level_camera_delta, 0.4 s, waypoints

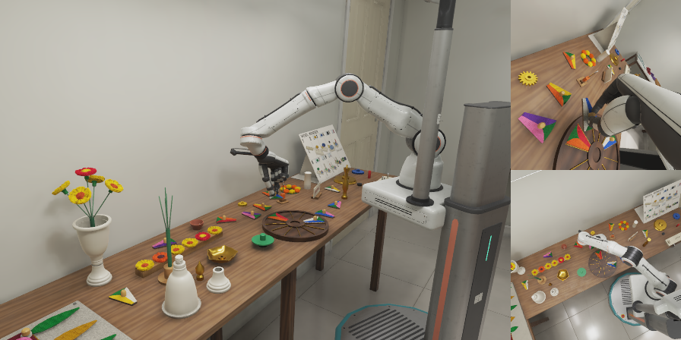R 87 564 1570, 18 98 -13, 55 1 84, 0, tips 21 55 176, 22 86 177, 10 64 90, -14 61 80, -31 59 73. Base. Camera 681, 0 29 96, 100 -1 0

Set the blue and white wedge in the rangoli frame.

R520507407497555499500t501508498i501492498m500500500r500500500l501500500
